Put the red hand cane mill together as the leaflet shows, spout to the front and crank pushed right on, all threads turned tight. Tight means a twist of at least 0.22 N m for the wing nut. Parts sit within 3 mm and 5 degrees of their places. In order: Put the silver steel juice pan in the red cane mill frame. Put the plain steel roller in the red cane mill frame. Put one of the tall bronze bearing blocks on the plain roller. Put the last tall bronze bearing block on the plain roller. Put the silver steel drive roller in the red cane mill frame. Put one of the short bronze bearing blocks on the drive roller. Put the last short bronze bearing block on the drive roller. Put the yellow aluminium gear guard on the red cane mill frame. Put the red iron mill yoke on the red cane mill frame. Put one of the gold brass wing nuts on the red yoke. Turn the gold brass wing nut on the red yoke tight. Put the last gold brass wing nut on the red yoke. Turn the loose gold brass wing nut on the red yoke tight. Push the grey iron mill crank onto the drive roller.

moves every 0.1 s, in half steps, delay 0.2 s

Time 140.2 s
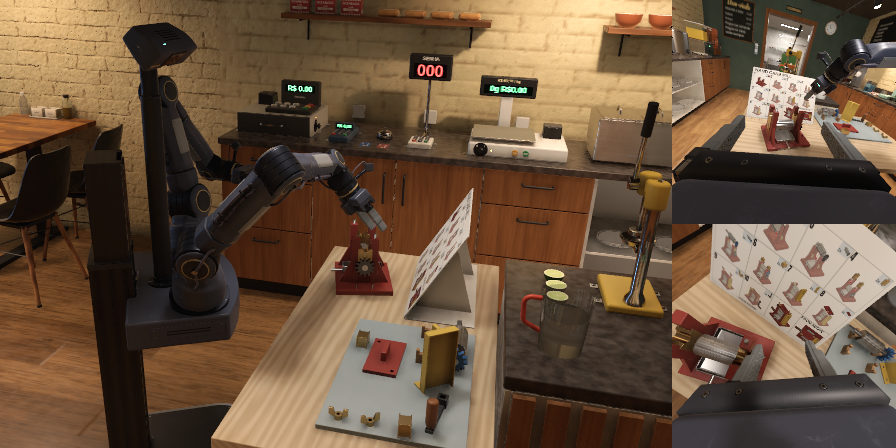C521 R538670674561579501541469414060e473607604 L459656739594507466467489406110e373587728

R542524401478480505500e490512455
R542526401478480505500e489512459
R542528401478480503500e490514463
R542530403477480501500e495516466
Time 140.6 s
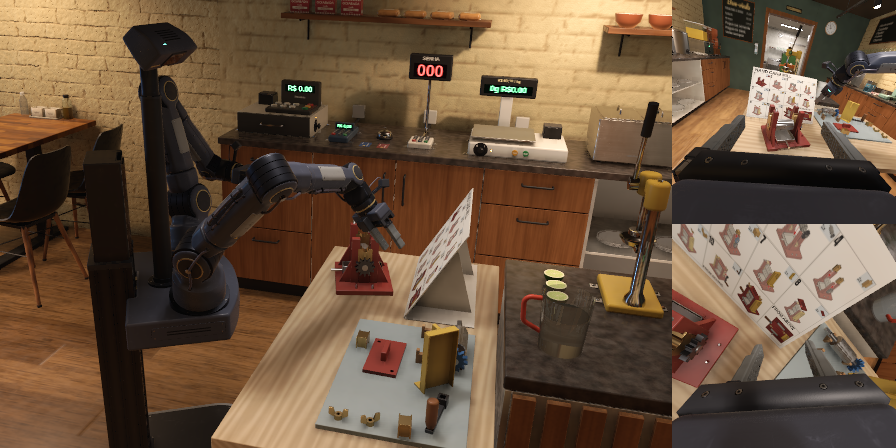C521 R548675652558582497555458427060e469609594 L459656739594507466467489406110e373587728

R542530403477480501500e498518467
R541532405479480500500
R541534405479480498500
R541536405478480497500
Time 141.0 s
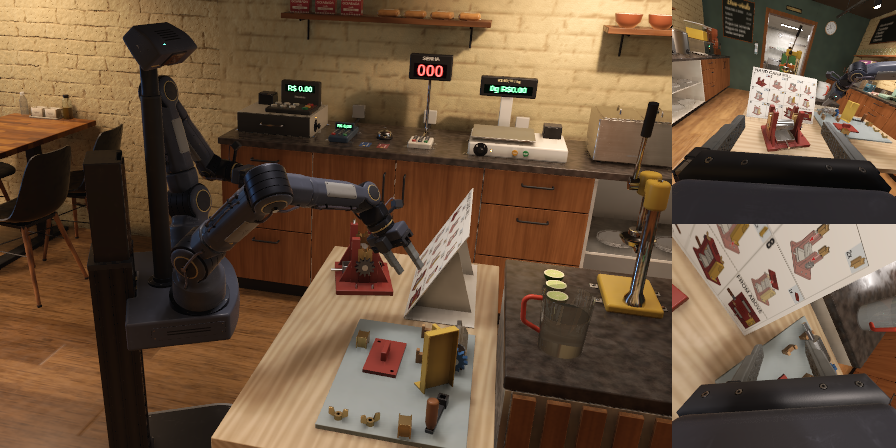C521 R558682631557582492565449444060e468612586 L459656739594507466467489406110e373587728

R543538404478480497500
R542538409478480497500
R542540413478482497500
R538542423480484496500
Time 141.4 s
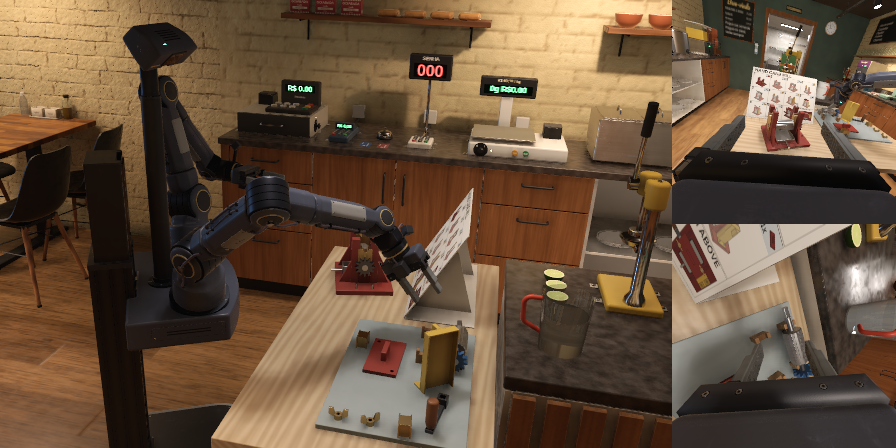C521 R567691610560579488572440464060e468617580 L459656739594507466467489406110e373587728

R529536445486486496500
R519528462491490497500e510528484
R509514482493496498500e505518490
hold
